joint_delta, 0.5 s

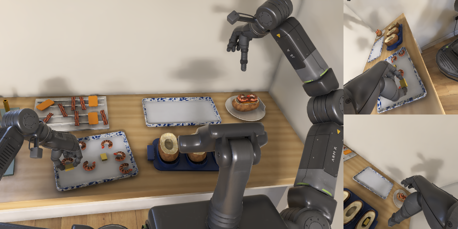R joints 133 31 -74 69 -98 103 -143, 560 -200 1227, 0 0 -100, 100 0 0, 96, tips 15 -12 123, 21 106 124, 4 106 125, -13 107 122, -28 104 102. L joints 94 77 -73 102 120 -78 -51, 437 331 923, 0 0 -100, -26 97 0, 11, tips 15 -29 124, 15 -66 125, 6 -44 65, -10 -41 58, -22 -41 53. Torso joints 186. Base. Camera -291 246 1732, 74 -23 -63, -20 -97 11

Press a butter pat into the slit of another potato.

R499500500501500499500500 L572420466620363602860489t501494498i501505499m500499500r500499499l500500500 B500500500
